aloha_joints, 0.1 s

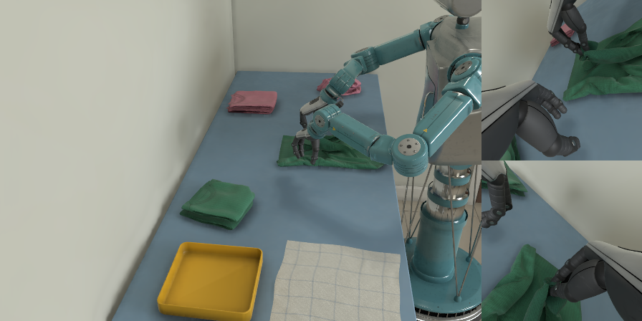R joints 72 8 -79 88 28 -90 79, 530 20 111, -1 0 -100, 100 -7 -1, 0, tips 14 38 125, 21 50 125, 4 49 127. L joints 53 46 -51 98 65 -62 -5, 529 198 102, -1 0 -100, -71 70 1, 45, tips 15 -17 124, 21 -77 125, 4 -77 125. Torso joints 316. Base. Camera 452 1650 966, 18 -84 -52, -98 -18 -4
[0.923, 0.800, -0.883, 1.718, 1.132, -1.075, -0.084, 0.47, 0.015, -0.017, 0.124, 0.021, -0.077, 0.125, 0.004, -0.077, 0.125, 1.248, 0.131, -1.382, 1.541, 0.495, -1.566, 1.386, 0.00, 0.014, 0.038, 0.125, 0.021, 0.050, 0.125, 0.004, 0.049, 0.127, 0.316, 0.000, 0.000, 0.000]

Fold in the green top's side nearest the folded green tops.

[0.922, 0.800, -0.883, 1.719, 1.132, -1.075, -0.084, 0.46, 0.015, -0.017, 0.124, 0.021, -0.077, 0.125, 0.004, -0.077, 0.125, 1.252, 0.096, -1.422, 1.441, 0.503, -1.433, 1.324, 0.00, 0.020, 0.077, 0.105, 0.018, 0.028, 0.113, 0.005, 0.035, 0.118, 0.316, 0.000, 0.000, 0.000]
